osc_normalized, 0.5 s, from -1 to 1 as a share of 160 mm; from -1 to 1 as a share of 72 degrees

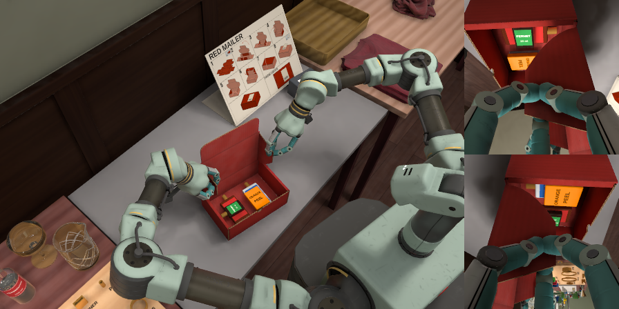R 502 -62 190, 4 49 -87, -87 44 21, 2, tips 0 -4 146, 6 4 146, -11 10 149. L 513 167 188, 1 -50 -87, 90 39 -21, 2, tips 0 4 146, 5 -6 145, -13 -9 149. Base. Camera -26 481 1185, 48 -35 -81, -59 -80 0

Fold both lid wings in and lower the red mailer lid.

[-0.249, 0.039, -0.266, -0.010, -0.131, -0.047, 0.96, 0.000, 0.000, 0.000, 0.000, 0.000, 0.000, 0.000, 0.000, 0.000, -0.254, 0.035, -0.343, -0.007, -0.186, 0.002, 0.98, 0.000, 0.000, 0.000, 0.000, 0.000, 0.000, 0.000, 0.000, 0.000, 0.000, 0.000, 0.000]
